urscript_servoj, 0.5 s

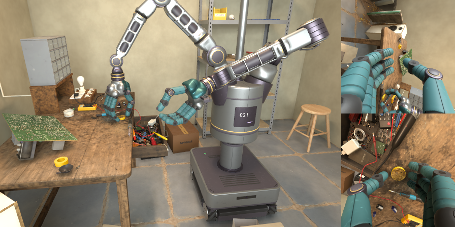R joints 87 20 0 107 -2 32 -29, 67 -815 789, 0 0 -100, 57 -82 0, 67, tips 0 -49 232, 37 46 235, 0 46 234, -37 46 235. L joints -12 72 45 111 12 -34 107, 493 -572 953, 29 -87 -40, 12 -38 92, 31, tips 0 31 232, 37 -28 235, 0 -28 235, -37 -28 234. Torso joints 8. Camera 1511 -675 1347, -92 12 -36, 13 99 0
servoj([1.5187, 0.3510, 0.0084, 1.8726, -0.0412, 0.5644, -0.5140]) # right
rq_move(170) # right
set_thumb([0.000, -0.049, 0.232]) # right
set_index([0.037, 0.046, 0.235]) # right
set_middle([0.000, 0.046, 0.234]) # right
set_ring([-0.037, 0.046, 0.235]) # right
servoj([-0.2132, 1.2650, 0.7815, 1.9444, 0.2051, -0.5896, 1.8754]) # left
rq_move(216) # left
set_thumb([0.000, 0.031, 0.232]) # left
set_index([0.037, -0.028, 0.235]) # left
set_middle([0.000, -0.028, 0.235]) # left
set_ring([-0.037, -0.028, 0.234]) # left
set_torso([0.008])

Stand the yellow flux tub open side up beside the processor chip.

servoj([1.5184, 0.3566, 0.0079, 1.8730, -0.0402, 0.5580, -0.5146]) # right
rq_move(192) # right
set_thumb([0.000, -0.039, 0.232]) # right
set_index([0.037, 0.036, 0.234]) # right
set_middle([0.000, 0.036, 0.234]) # right
set_ring([-0.037, 0.036, 0.235]) # right
servoj([-0.2153, 1.2655, 0.7808, 1.9419, 0.2066, -0.5885, 1.8749]) # left
set_thumb([0.000, 0.030, 0.232]) # left
set_middle([0.000, -0.029, 0.234]) # left
set_ring([-0.037, -0.027, 0.235]) # left
